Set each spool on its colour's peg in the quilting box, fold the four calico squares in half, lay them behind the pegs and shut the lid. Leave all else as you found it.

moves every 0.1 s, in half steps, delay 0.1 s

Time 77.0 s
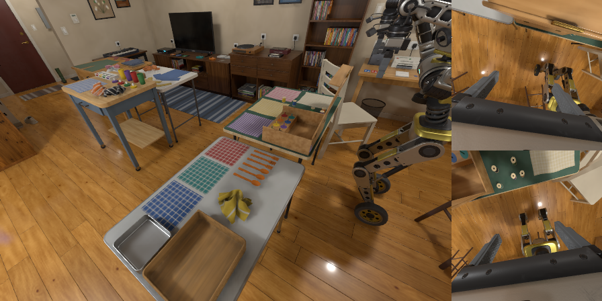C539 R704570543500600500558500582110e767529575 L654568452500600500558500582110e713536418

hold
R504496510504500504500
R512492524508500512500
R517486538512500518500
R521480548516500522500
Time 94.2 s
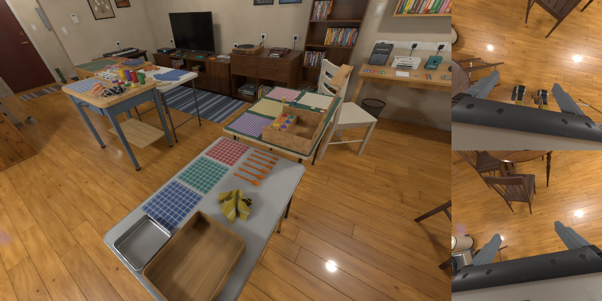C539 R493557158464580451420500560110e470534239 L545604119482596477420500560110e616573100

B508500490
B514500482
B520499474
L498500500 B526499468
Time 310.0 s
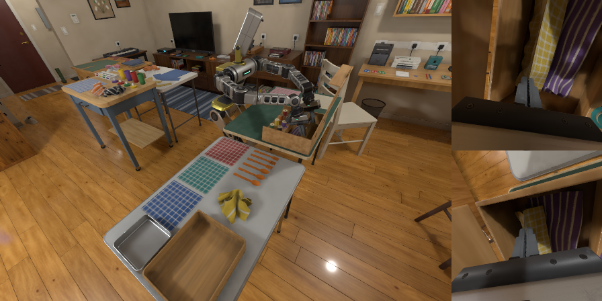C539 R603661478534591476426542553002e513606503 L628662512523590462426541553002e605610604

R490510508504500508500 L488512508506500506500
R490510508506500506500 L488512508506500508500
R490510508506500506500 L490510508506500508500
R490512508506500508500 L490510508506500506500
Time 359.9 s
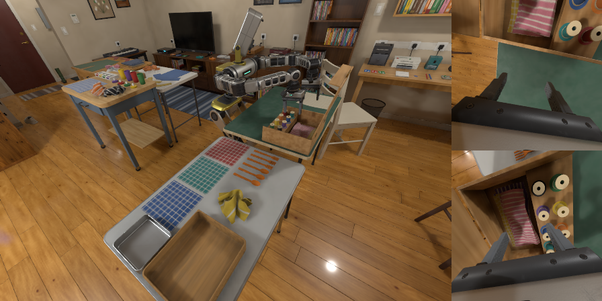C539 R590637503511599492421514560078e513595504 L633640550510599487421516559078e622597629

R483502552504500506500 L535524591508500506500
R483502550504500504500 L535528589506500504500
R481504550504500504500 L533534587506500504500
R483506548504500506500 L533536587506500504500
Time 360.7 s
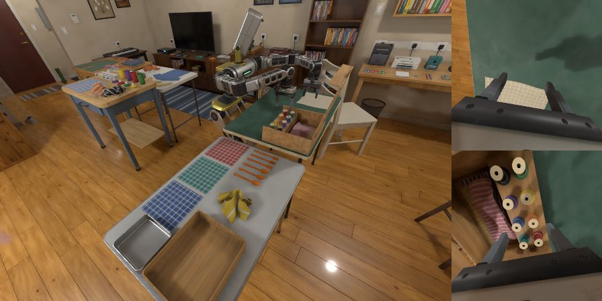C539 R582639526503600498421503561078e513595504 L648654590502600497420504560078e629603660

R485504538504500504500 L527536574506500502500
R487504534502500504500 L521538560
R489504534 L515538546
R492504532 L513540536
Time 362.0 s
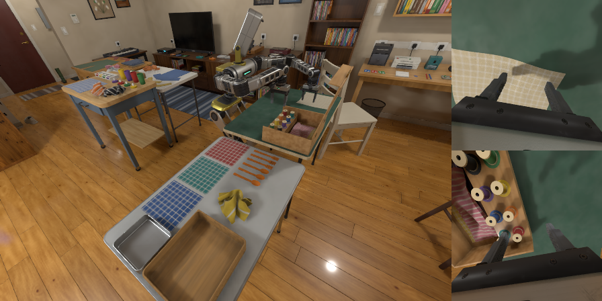C539 R577641541500600500421500561078e515595505 L656673612501600500420501560078e626611678

L498518500
L498524500
L500522500
L502512500
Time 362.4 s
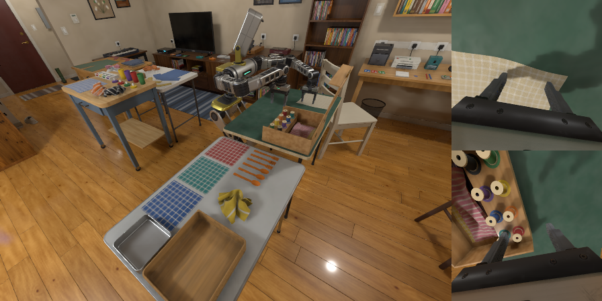C539 R577641541500600500421500561078e515595505 L655676612501600500420501560078e626612678

L500504500
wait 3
L500502502
L500504500
L500506500
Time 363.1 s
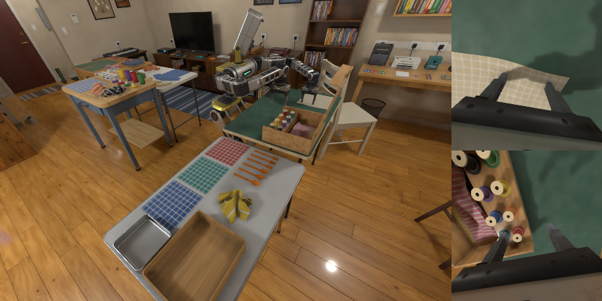C539 R577641541500600500421500561078e515595505 L655677612501600500420501560078e626613677

L500506500
L500506500
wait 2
L500506500500500500500
L496504498
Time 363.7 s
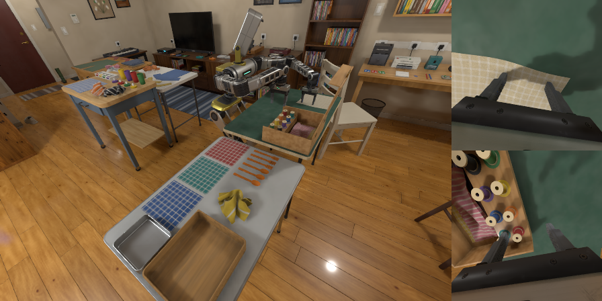C539 R577641541500600500421500561078e515595505 L655678612500600500420500560078e626613677

L490504496
L484504492
L478504488
L472504486
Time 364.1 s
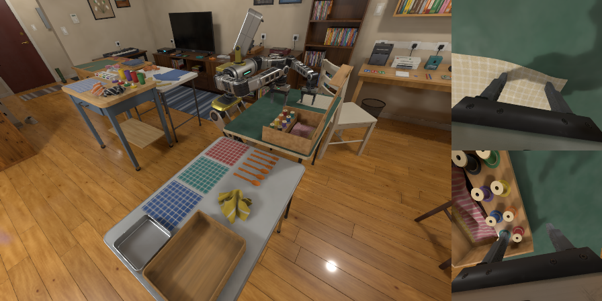C539 R577641541500600500421500561078e515596505 L654678611501600500420500560078e626613677

L468506484
L464506481
L458506477
L456504475
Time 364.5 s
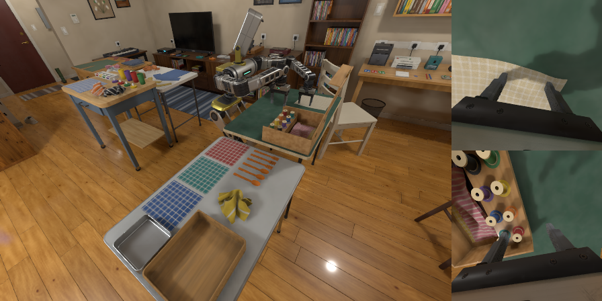C539 R577641541500600500421500561078e515595505 L647678608501600501420500561078e626613676

L454504475
L456506477
L456506477
L454506475
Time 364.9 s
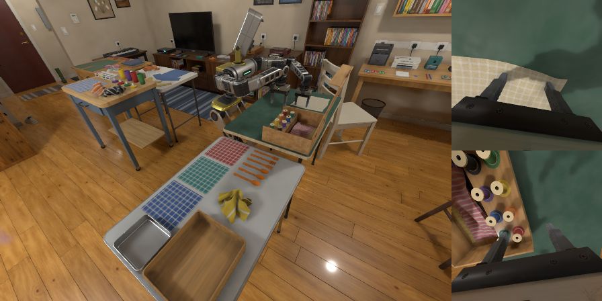C539 R577641541500600500421500561078e515595505 L639678603501600500420501561078e627614674

L454504475
L454504475
L454504477
L454506477
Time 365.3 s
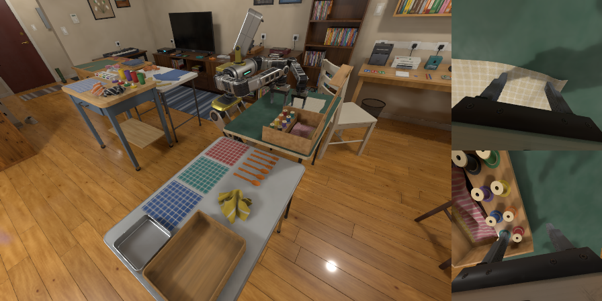C539 R577641541500600500421500561078e515596505 L630678599501600501420500561078e627615670

L456506475
L454506475
L454506475
L454506477
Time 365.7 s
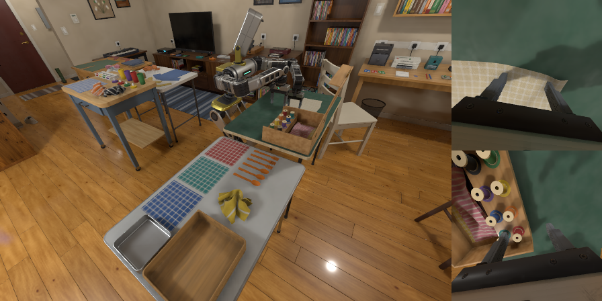C539 R577641541500600500421500561078e515595505 L622678594501600501420500561078e628616666

L454504477
L454504477
L456504477
L460504479
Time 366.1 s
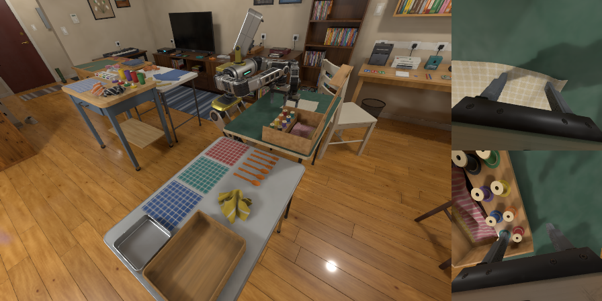C539 R577641541500600500421500561078e515596505 L613678590501600501420500561078e628617660

L464504481
L468504484
L472506486
L476506488
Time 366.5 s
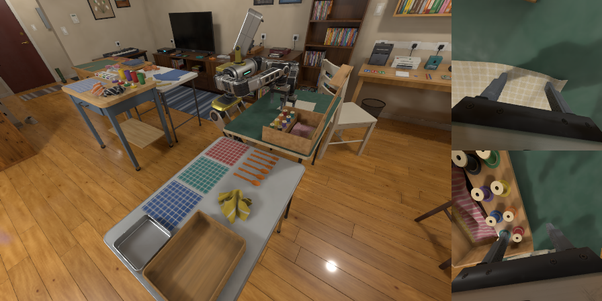C539 R577641541500600500421500561078e515595505 L607678586501600500421500561078e628618655

L480504492
hold
L494504498
hold
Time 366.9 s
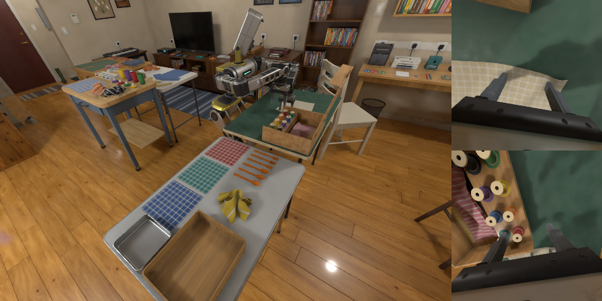C539 R577641541500600500421500561078e515595505 L604678585501600500420500561078e628618653

hold
R504502502 L496492500
R508502506 L498480502
R514504514 L508474506
R522504520 L518476512
R535506533 L534480525
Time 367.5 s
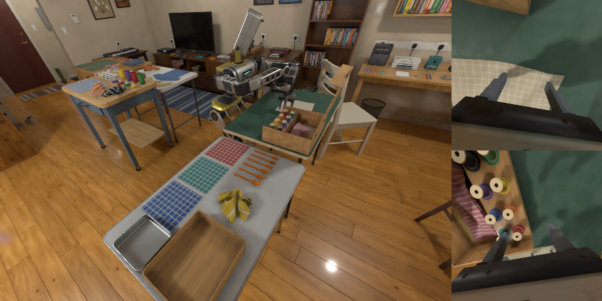C539 R579641542500600500421500561078e517596506 L604675585501600500420500560078e628617653

R547506545 L545484535
R557508555 L555486543
R563508559 L561484547
R565510561 L563484549
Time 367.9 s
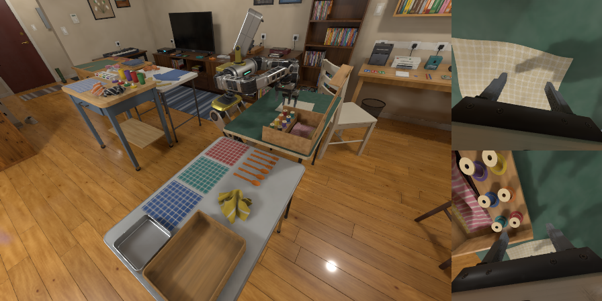C539 R588643551500600499421500561078e528596512 L613671592501600500420500561078e628615663

R565512561 L563486547
R561522557 L559490545
R557532551 L557496541e491490542
R549544543500498498500 L549502533500498500500e494490528
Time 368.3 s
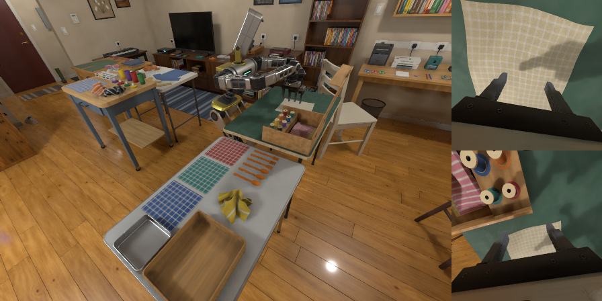C539 R602646564499600499421500561078e542597525 L626668602500600500420500561078e627613674

R543556535500496498500 L542506527500496500500
R538564529 L536510523
R536562527500498500500 L536512521500498500500
R536562527500496500500 L534514521500496500500
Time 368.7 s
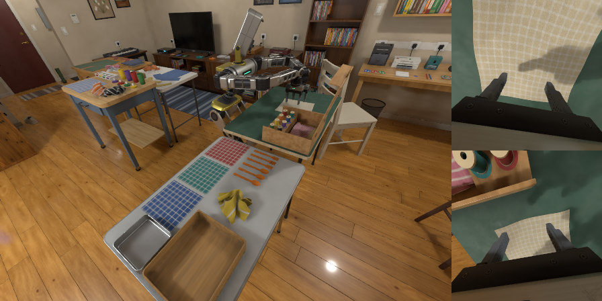C539 R611657572500600499420500560078e550602535 L636669608500600500419500559078e626612680

R534560525 L532512518
R528550520500498498500 L528510516500498500500
R520536514 L520508512
R510518508 L510504506
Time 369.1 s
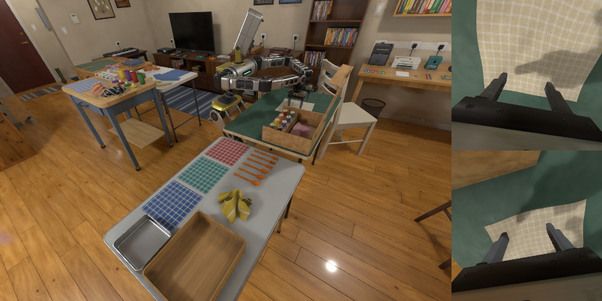C539 R618669577499600500419500558078e554609545 L643672612500600500418500558078e625613682

hold
hold
hold
hold
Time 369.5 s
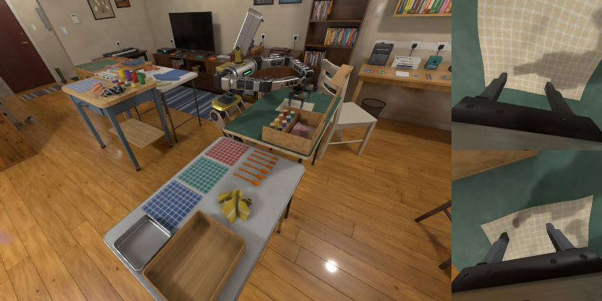C539 R619671578500600499419500558078e555610547 L644672613500600500418500557078e625613683

R500512502502496500500 L496510504500498500500
R498524502502494500500 L492520508500494500500
R498528504500494500500 L490526510502494500500
R496524504500494500500 L492522508502494500500
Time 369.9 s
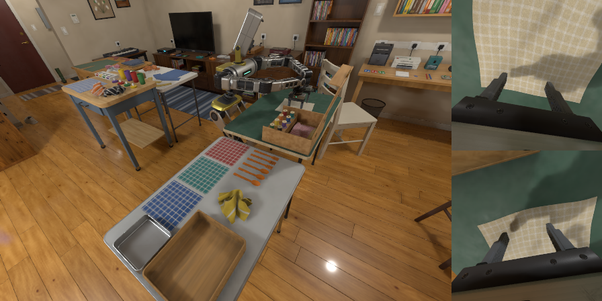C539 R619675578500600500417500556078e555612547 L643675614500600500417500555078e624613684

R498516502 L496512506
R500506500500498500500 L498504502
hold
hold
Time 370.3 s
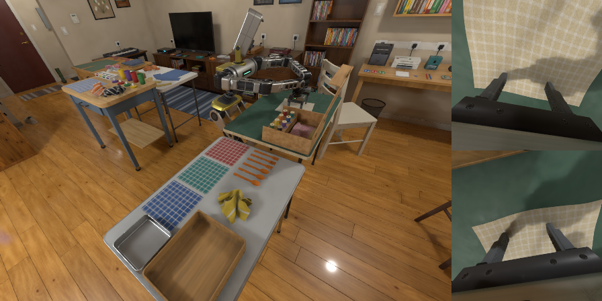C539 R619677579500600500416500554078e555614547 L642677615500600501416500554078e624614684

hold
R500504500 L500504500
R500506500 L500508500
R500508500 L500510500
R500508500 L500508500
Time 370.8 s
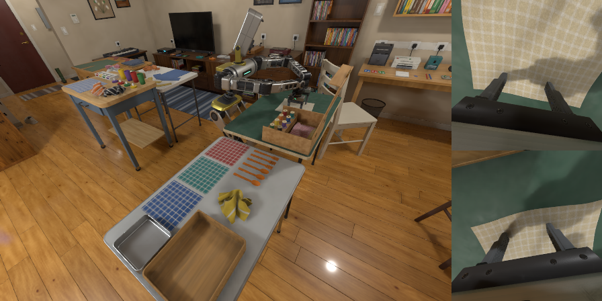C539 R619678579500600500416500554078e555614547 L642678615500600500416500554078e624615684

R500510500 L500510500
R500512500
hold
R500510500500500500493 L500510500500500502492
hold
